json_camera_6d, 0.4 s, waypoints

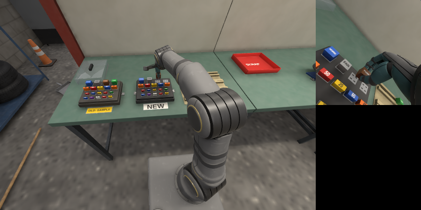R 2 -177 671, 0 54 84, -8 -84 54, 17, tips 13 24 105, 19 53 105, 5 54 105. Base. Camera 505, 0 -62 -78
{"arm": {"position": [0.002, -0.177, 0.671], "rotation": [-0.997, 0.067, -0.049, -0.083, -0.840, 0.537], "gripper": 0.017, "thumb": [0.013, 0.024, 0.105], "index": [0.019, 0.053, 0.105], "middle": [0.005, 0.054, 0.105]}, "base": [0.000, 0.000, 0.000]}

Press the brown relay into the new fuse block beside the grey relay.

{"arm": {"position": [-0.001, -0.169, 0.679], "rotation": [-0.996, 0.066, -0.051, -0.083, -0.839, 0.538], "gripper": 0.002, "thumb": [0.015, 0.046, 0.097], "index": [0.018, 0.043, 0.102], "middle": [0.005, 0.045, 0.101]}, "base": [0.000, 0.000, 0.000]}
